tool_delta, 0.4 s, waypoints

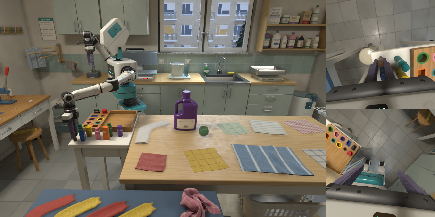R -641 295 1791, 0 100 0, -49 0 87, 128. L -576 635 1131, 0 100 0, 1 0 100, 20. Base. Camera 681, 0 37 93, 100 0 0

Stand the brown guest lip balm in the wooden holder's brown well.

R500500501 L500500477500500501497 B500500500
